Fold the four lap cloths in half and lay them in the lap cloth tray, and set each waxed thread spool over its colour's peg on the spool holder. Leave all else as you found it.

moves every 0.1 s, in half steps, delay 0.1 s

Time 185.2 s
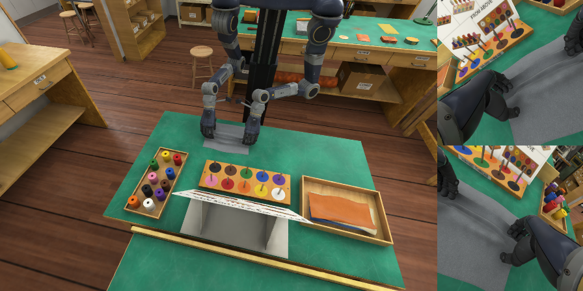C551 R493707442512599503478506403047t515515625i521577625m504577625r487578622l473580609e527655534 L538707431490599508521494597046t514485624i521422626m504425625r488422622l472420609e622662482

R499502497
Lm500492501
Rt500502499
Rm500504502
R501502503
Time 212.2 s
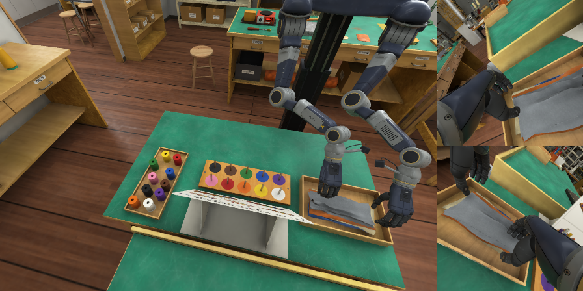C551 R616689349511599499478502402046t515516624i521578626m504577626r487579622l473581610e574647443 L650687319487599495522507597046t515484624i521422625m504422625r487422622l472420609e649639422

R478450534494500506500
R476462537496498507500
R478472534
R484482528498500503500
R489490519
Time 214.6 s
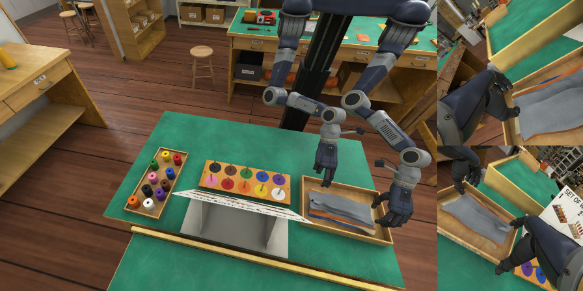C551 R609679359506600495478496402096t515488623i524606624m506606625r490540566l478539560e569652451 L650687319487599495522507597046t515484624i521422625m504422625r487422622l472420609e649639422

R491498516 L507490511
R480500526501498503500t500502500i500498500m500498500 L517486519
R471498538 L527478529
R461498551502498501500t500503501i500497501m500497500 L535470539503500499500
R453498561502496501500 L544466548
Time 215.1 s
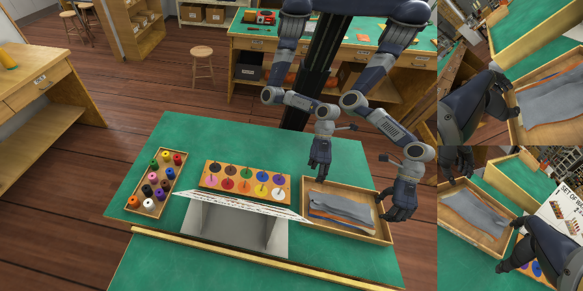C551 R604679365505600495480496402096t515490623i524604624m506604625r490540566l478539560e568655456 L654684324487599495522507597046t515484624i521422625m504422625r487422622l472420609e648641425

R451500564501494503500t500503501i500496501m500496500 L549466551
R450500561 L552470553
R452498558503496502500t500504500i500497500m500499500 L552474553e504512514
R454498552503496502500t500510502i500496501m500495501r500500499l501500499 L553482556503500499500
R457500547502496504500t500504500i500497500m500495500r500501500l501500500 L553488556
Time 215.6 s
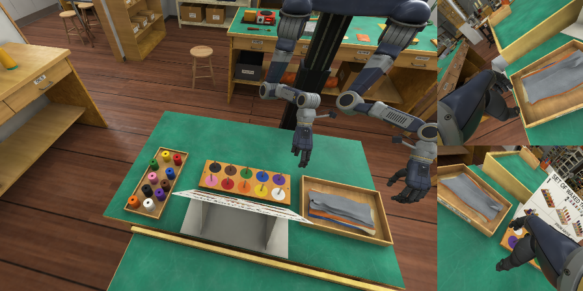C551 R589679383504600497484498401088t515496625i524598626m506600625r490540566l478539560e571662479 L670675340487599496522506597046t515484624i521422625m504422625r487422622l472420609e650647432

R459502543501496503500t500507501i500496500m500495500r500500499l500500499 L554492554
R460502541502496501500t500496499i500502499m500499500r500501500 L554496554502500501500
R461500540502496501500t500499500i500501500m500498500r500500501l500500501 L553498556504500500500
R460500537t500510501i500495501m500493500r500500499l500500499 L553498556e516512509
R463504536502496501500t500502499i500495500m500496500r500500501l500500501 L553498556e516510509
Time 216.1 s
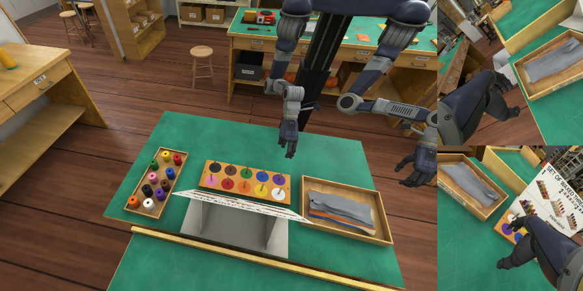C551 R578680395503600498488498401079t515500625i524596626m506593625r490540566l479539559e579663491 L685674355488599498521504598046t515484624i521422625m504422625r487422622l472420609e655652436

R463504536501496503500t500500499m500496500 L552498558e518510508
R464504534501498503500t500497499i500499499r500500501 L554498559503500499500
R467504534502496501500t500502500i500497500m500497500 L554498559
R466506531t500504500i500496500 L555498557503500499500
R467506529502498501500i500495500m500496500 L555500557
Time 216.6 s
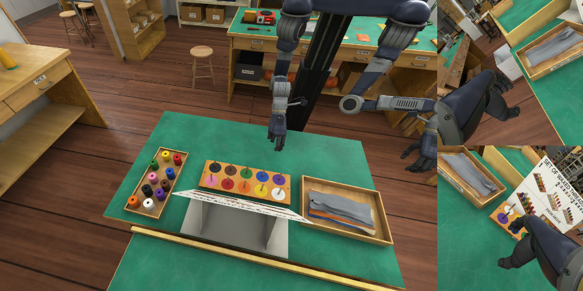C551 R568681404501600499491499400070t515504625i524589626m506588625r490540566l478539560e586662498 L700674371488599500521503598046t515484624i521422625m504422625r487422622l472420609e661655439

R469506526501496503500t500503500i500496500 L554500559
R470508524t500503500i500496500m500496500 L555498560503500499500
R472508521500496500500t500503500i500497500 L555498560e525500485
R474508517t500503500i500496500m501496500 L553500556502500501500e523498484
R479506513502498501500t500503500 L544500548502500501500e524498486
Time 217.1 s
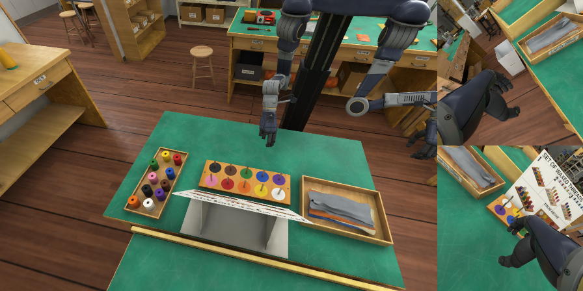C551 R560683409501600499494499400061t515508625i524584625m506584625r490540566l478539560e590662499 L714673386488599501521502598046t515484624i521422625m504422625r487422622l472420609e667657439

R484504507t500503500i500496500m500496500 L533500538
R490504506t500504500 L523498527503500499500
R493502505500498500500t500504500 L513498517
Rt500500499 L505500507
Rt500506499i500496499m500496499r500500499l501500499 L501500503
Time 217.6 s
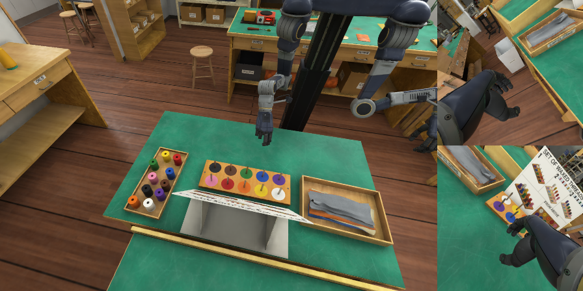C551 R557684411500600500496500400052t515513625i524580626m506580625r490540566l478539560e590662499 L721674393488599502521500598046t515484624i521422625m504422625r487422622l472420609e672657436

Rt500501500i500499500m500499500l501500500
Rt500501500m500501500r499500500
Ri500502500r500500501 B500499500
Ri500501500 B502494500
B506486500
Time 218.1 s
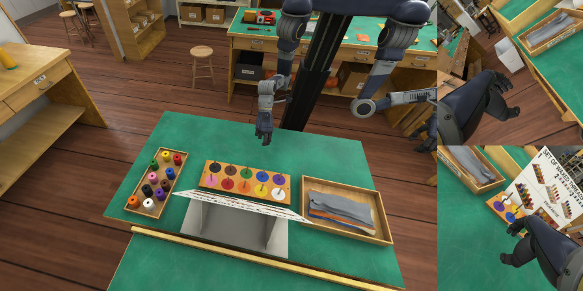C551 R557684411500600500496500400050t515514624i524579625m506579625r490540566l479539560e590662499 L721674393488599503521500598046t515484624i521422625m504422625r487422622l472420609e672657437

B510477500
B513469500
B516461500
L496498502 B519455500
B521449500
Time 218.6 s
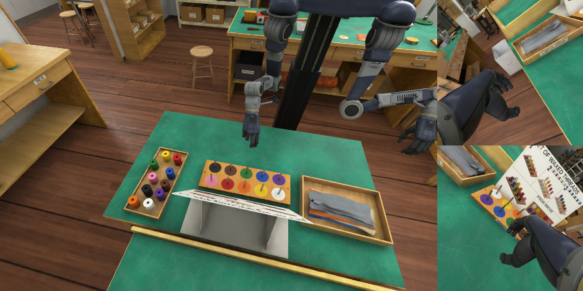C551 R539684407500600500496500400050t515514624i524579625m506580625r490540567l479539560e575662496 L703674390488599503521500598046t515484624i521422625m504422625r487422622l472420609e657657434

B523445500
B525442500
R499500502 B526440500
B526438500
B525438500
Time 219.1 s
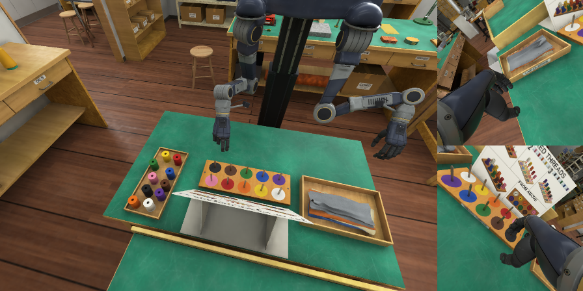C551 R501684400500600500496500400050t515514624i524579625m506580625r490540567l479539560e534662489 L665674383488599503521500598046t515484624i521422625m504422625r487422622l472420609e616657426

B525440500
B524443500
B522447500
B520452500
B518459500
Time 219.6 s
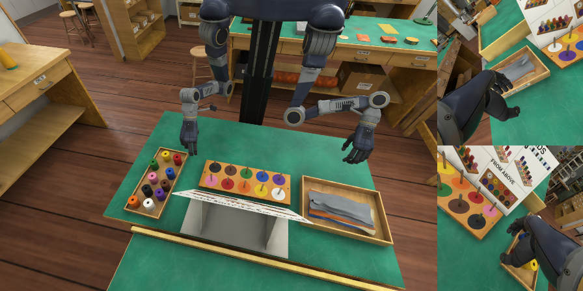C551 R470684395500600500496500400050t515514624i524579625m506580625r490540567l479539560e506662484 L634673378488599503521500598046t515484624i521422625m504422625r487422622l472420609e589657422

B515466500
B511473500
B508481500
B504490500
hold
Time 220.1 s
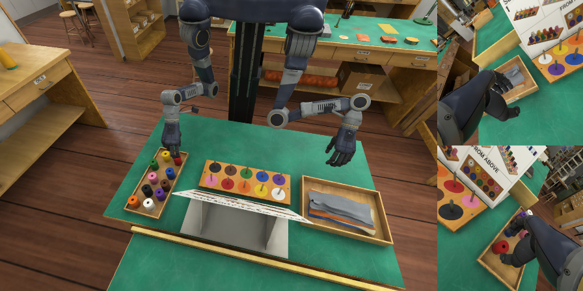C551 R453684392501600500496500400050t515514624i524579625m506580625r490540567l479539560e487662481 L617673375489599503521500598046t515484624i521422625m504422625r487422622l472420609e569657418

hold
hold
hold
hold
hold
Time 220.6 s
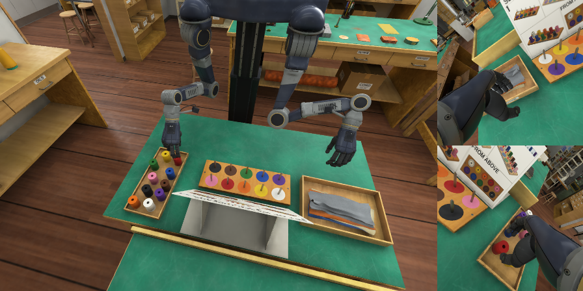C551 R454684392500600500496500400050t515514624i524579625m506580625r490540567l479539560e487662481 L618674375488599503521500598046t515484624i521422625m504422625r487422622l472420609e569657418

hold
hold
R499502502
R495508501
R489516498
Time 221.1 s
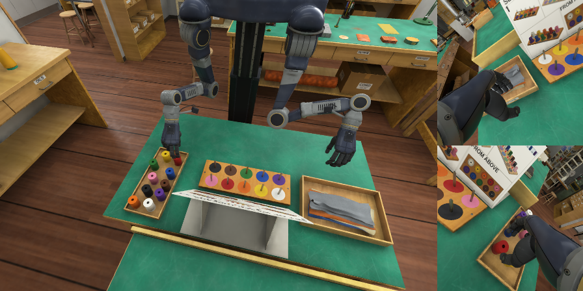C551 R453685392500600500496500400050t515514624i524579625m506580625r490540567l479539560e487662481 L618674375488599503521500598046t515484624i521422625m504422625r487422622l472420609e569657418

R488520497
R488526500
R493528500
R497530501
R499530502
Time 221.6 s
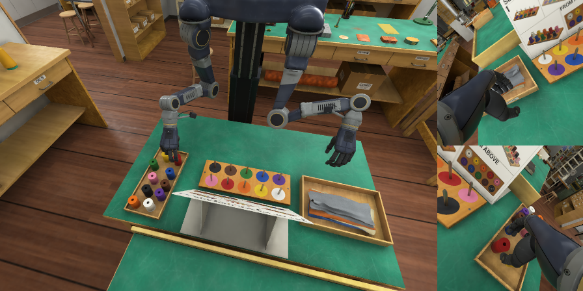C551 R451693391500600500496500400050t515514624i524579625m506580625r490540567l479539560e487662481 L618674375488599503521500598046t515484624i521422625m504422625r487422622l472420609e569657418

R499526502
R501522503
R501516503
R499510502
hold
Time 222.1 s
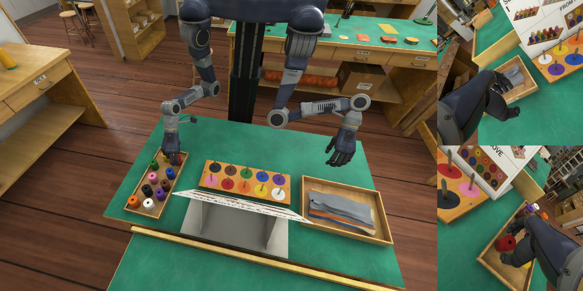C551 R451698391500600500496500400050t515514624i524579625m506580625r490540567l479539560e489661482 L618674375488599503521500598046t515484624i521422625m504422625r487422622l472420609e569657418

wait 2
Rt500505500i500495500m500495500
hold
R501500503t500505500i500495500m500495500
Rt500504500i500495500m500495500
Rt500504500i500495500m500495500
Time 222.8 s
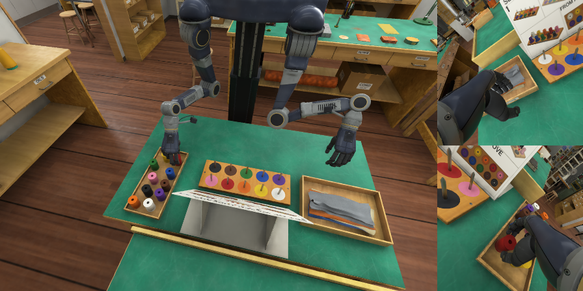C551 R451698391500600500496500400041t515518624i524575625m506575625r490540567l479539560e489661482 L618674375488599503521500598046t515484624i521422625m504422625r487422622l472420609e569657418

Ri500495500m500495500
Rt500504500i500495500m500495500
Ri500495500m500498500
Rt500499500i500497500m500501500
Rt500504499i500499499m500498499r500500499l500500499
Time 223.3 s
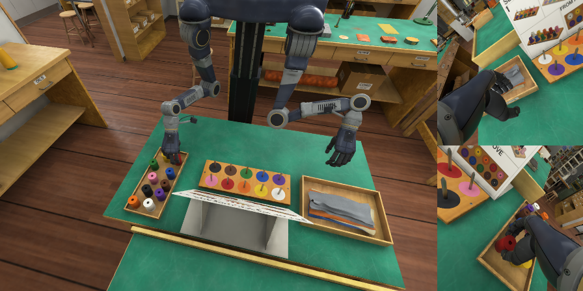C551 R451698391500600500496500400032t515521624i524568626m506569626r490540567l479539560e489661482 L618674375488599503521500598046t515484624i521422625m504422625r487422622l472420609e569657418

Rt501509499i499497499m500496499r500500497l500500498
Rl500500497
Ri499496499m500496499r500500497
Rm500495499r500500497l501501497
Rt500508498i500495499r500500497
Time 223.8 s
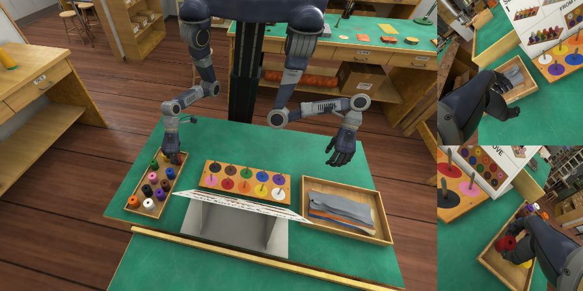C551 R451698391500600500496500400031t515523625i524568625m506569625r490540564l479539557e489661482 L618674375488599503521500598046t515484624i521422625m504422625r487422622l472420609e569657418

Rr500500497l501501498
Rt500509498r500500497l500500498
Rl500500498
Rr500501497l500500498
Rt501510498m500495498l500501498
hold
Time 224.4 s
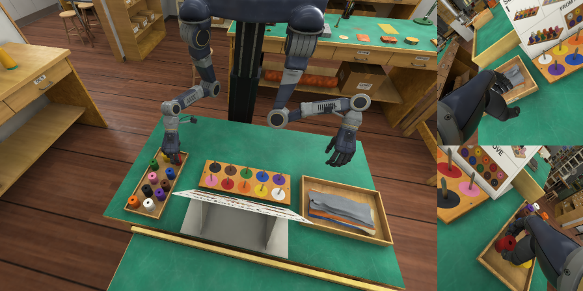C551 R451698391500600500496500400031t515522624i524567625m506569625r491541558l479540553e489661482 L618674375488599503521500598046t515484624i521422625m504422625r487422622l472420609e569657418

R500500500r499501499l500501499
Ri499495499r499501499l500501499
Rt501511498
R501498503r500501499
R501488503
R501474503
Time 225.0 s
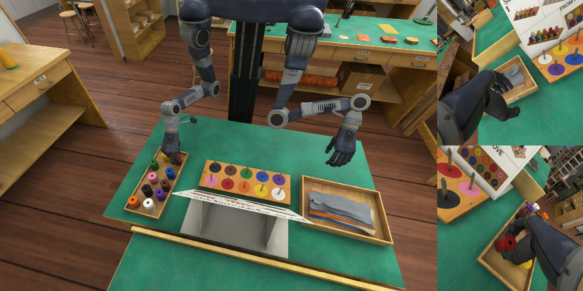C551 R451697391500600500496500400030t515523624i524567625m506569625r490542556l478542551e489661482 L618674375488599503521500598046t515484624i521422625m504422625r487422622l472420609e569657418

R502458501t501512498m500494499r500501500
R506448497500498500500
R524440486500496500500
R543438478500494500500
R553450473500494500500
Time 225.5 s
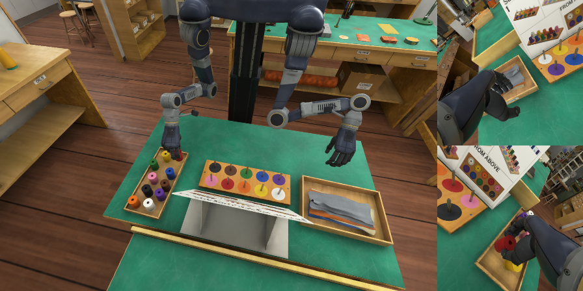C551 R456683388500600500499500400030t515523624i524568625m506569626r490543556l478542551e483662479 L618674375488599503521500598046t515484624i521422625m504422625r487422622l472420609e569657418

R559466470500492500500
R566474466500492500500
R571480465500492500500
R574486464498492499500
R573492466498492499500
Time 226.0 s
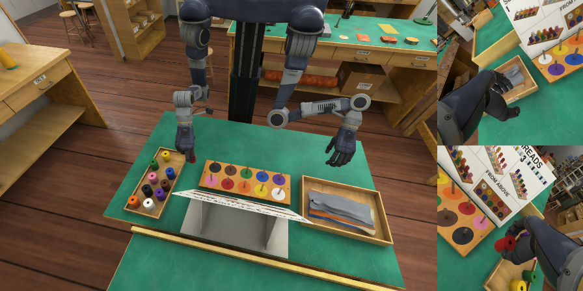C551 R475676378500600500506500400030t515523624i524568625m506569626r490543556l478542551e474663471 L618674375488599503521500598046t515484624i521422625m504422625r487422622l472420609e569657418

R573496466500492500500
R573498466501490498500
R571498465499490497500
R571500465498490499500
R572500468498490499500e479488444
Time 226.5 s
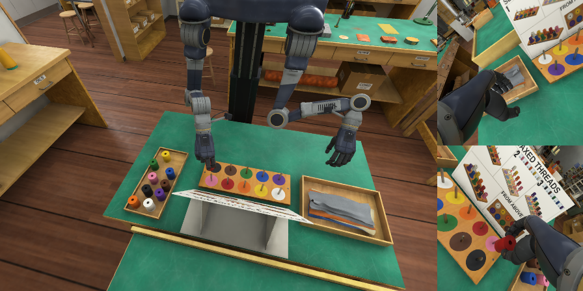C551 R496676368500600500515500401030t515523624i524568625m506569626r490543556l478542551e468662458 L618674375488599503521500598046t515484624i521422625m504422625r487422622l472420609e569657418

R568502470498492499500
R558506476498494499500
R548510481498494499500
R532510489
R519508495500498500500
